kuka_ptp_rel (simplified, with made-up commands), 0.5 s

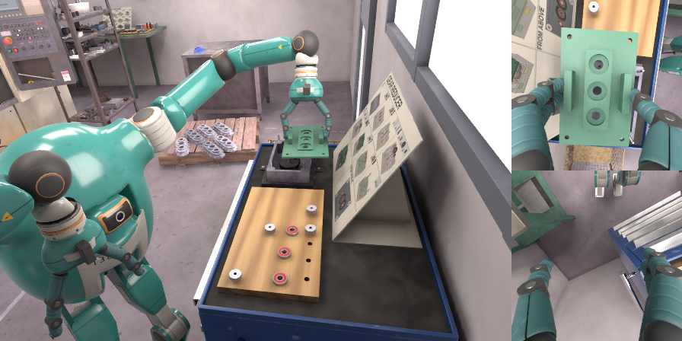R joints 109 68 -55 122 114 -103 -6, 367 -149 1073, 0 0 -100, 0 100 0, 126, tips 0 -75 146, 12 74 147, -12 74 147. L joints 111 116 -79 92 -56 93 -147, 402 490 1102, 17 -30 -94, -88 -48 -1, 91, tips 0 55 146, 12 -52 147, -12 -56 147. Torso joints 437. Base. Camera 842 -281 1534, -54 66 -52, 80 59 -8

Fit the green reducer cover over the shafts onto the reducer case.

L: PTP_REL {A1 -0.91, A2 0.46, A3 -0.89, A4 -1.86, A5 0.49, A6 0.40, A7 -4.85}
L: GRIP(76.6)
